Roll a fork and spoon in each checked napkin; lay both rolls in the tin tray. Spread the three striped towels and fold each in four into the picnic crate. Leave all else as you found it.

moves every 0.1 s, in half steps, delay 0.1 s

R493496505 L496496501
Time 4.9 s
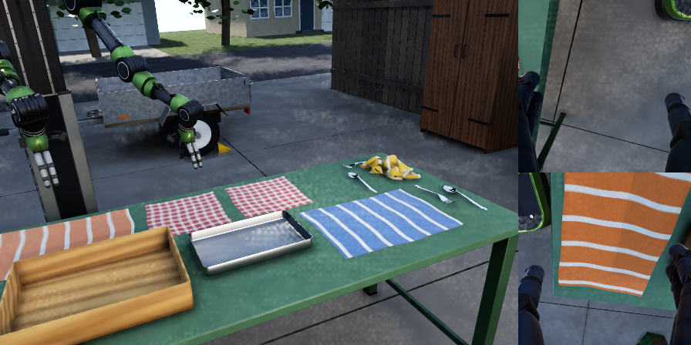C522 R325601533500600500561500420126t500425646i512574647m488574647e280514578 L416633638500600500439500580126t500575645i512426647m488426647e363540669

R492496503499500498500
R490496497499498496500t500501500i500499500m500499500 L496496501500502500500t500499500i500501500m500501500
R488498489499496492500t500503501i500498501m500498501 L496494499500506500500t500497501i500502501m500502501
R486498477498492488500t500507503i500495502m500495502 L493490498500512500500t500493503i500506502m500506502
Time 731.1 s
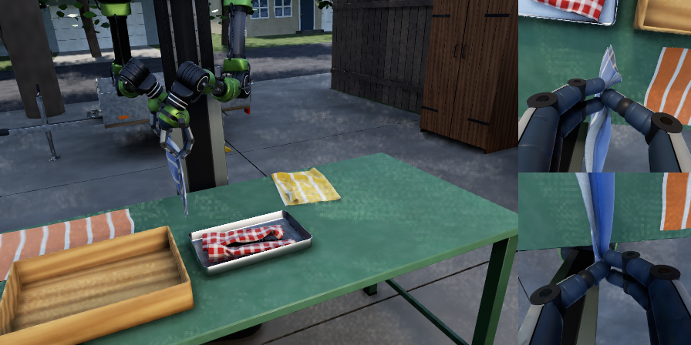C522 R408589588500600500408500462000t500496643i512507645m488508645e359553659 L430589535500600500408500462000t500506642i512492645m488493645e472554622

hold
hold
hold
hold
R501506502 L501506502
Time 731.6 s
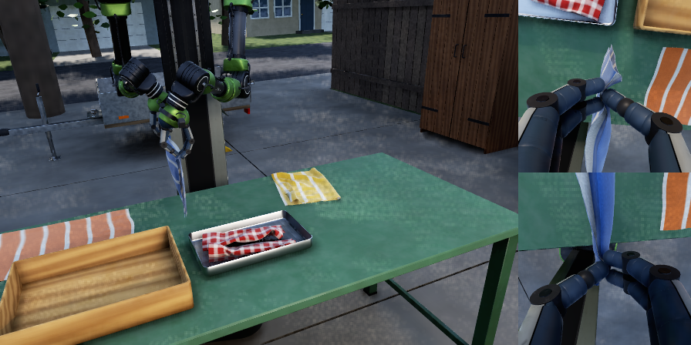C522 R408589588500600500408500462000t500496643i512507645m488508645e359553659 L430589535500600500408500462000t500506642i512492645m488493645e472554622

R501514502 L501514502
R501528502 L501528502
R503538503 L503538503498502501500
R516546509498502505500 L516546509498502505500
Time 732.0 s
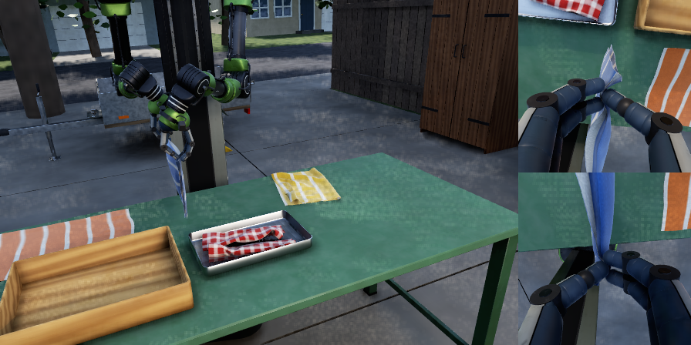C522 R408592588500600500408500462000t500496643i512507645m488508645e359553659 L430592535500600500408500462000t500506642i512492645m488493645e472554622

R531550515495502510500 L531550515495502510500
R543552521493500515500 L546550522493500515500
R553552524491500516500 L553548524493500515500
R556550527493500515500 L555548525493500515500
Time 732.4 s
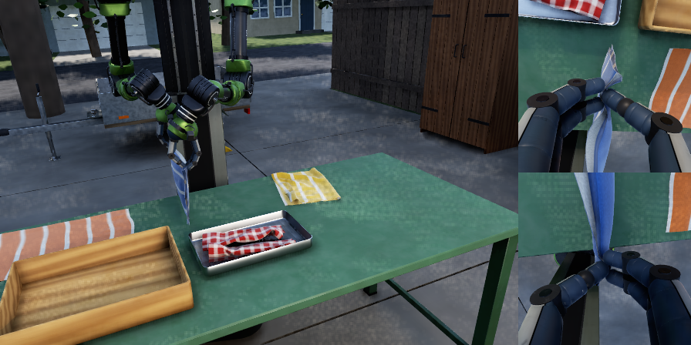C522 R413600590494600498408494462000t500496643i512507645m488508645e355553658 L435600537494600498408494462000t500506642i512492645m488493645e475555627

R558550526492500513500 L557550524495500515500
R555550525493500511500 L555552525495500515500
R555550525493500511500 L557552524494500513500
R555550525491500512500 L555550525494500513500
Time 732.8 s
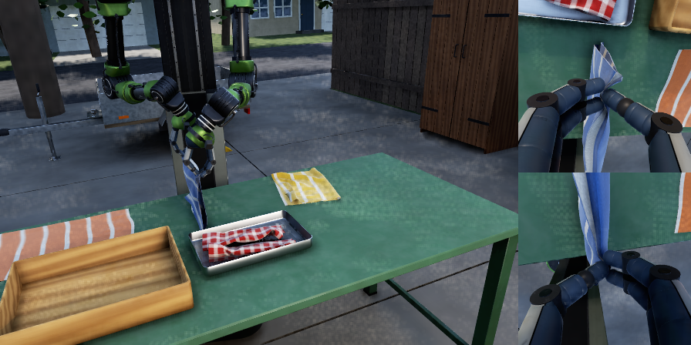C522 R422609594486599494409484463000t500496643i512507645m488508645e352554651 L444608541486599495408485463000t500506642i512492645m488493645e478556635

R558548526491498512500 L558550526495500515500
R559548528489498512500 L558548526495500515500
R561546527489498512500 L559548528495500517500
R559546528489498512500 L558548526495500517500
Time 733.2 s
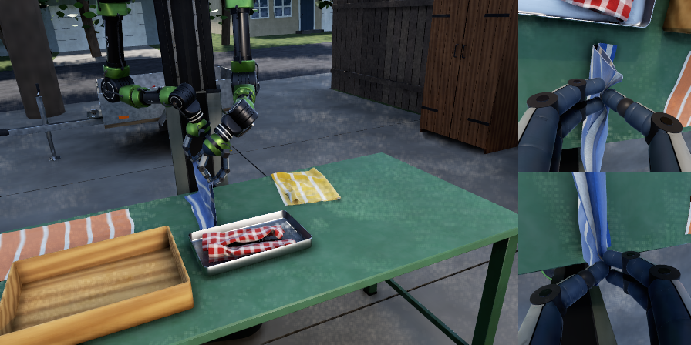C522 R431617598478597489410475463000t500496643i512507645m488508645e354555644 L454617544477597491410476464000t500506642i512492645m488493645e479557641

R558548526490500514500 L558548526495500517500
R556548527490498514500 L558550526495500517500
R555550525489498512500 L556550527495500515500
R555550525489498512500 L555552525495502515500
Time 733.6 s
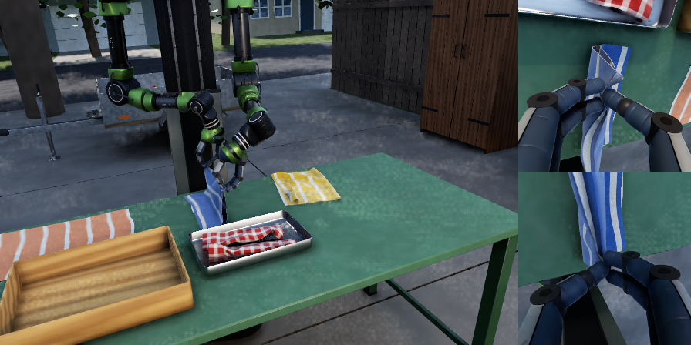C522 R441625602470594483413465464000t500496643i512507645m488508645e362557637 L463625548468594489413466464000t500506642i512492645m488493645e480557643

R554552526489498510500 L553552524496502514500
R554552526489498510500 L553552524496502514500
R552552526491498510500 L553554524496500514500
R553552524491498510500 L553552524496500512500
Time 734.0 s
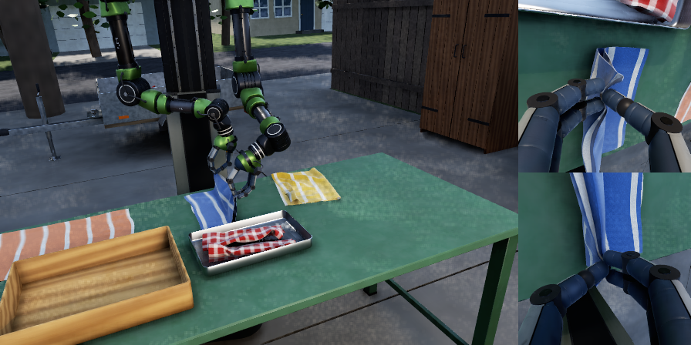C522 R450634605464590476416457466000t500496643i512507645m488508645e372557633 L472634552460590487416457466000t500506642i512492645m488493645e481557640

R554552526491498510500 L554552526498500511500
R556554527490496508500 L557552524498502511500
R559554528490496508500 L560554526500502511500
R555552525 L555550525499502509500
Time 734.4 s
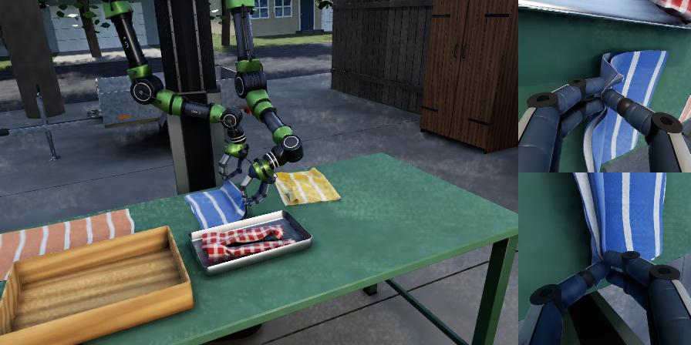C522 R459643609459586471420450467000t500496643i512507645m488508645e386555631 L481643556453587485420450467000t500506642i512492645m488493645e486556634

R548544521495498504500 L546542522
R533534516496498501500 L531532517499500503500
R519524512 L519524512
R509516507 L509516507
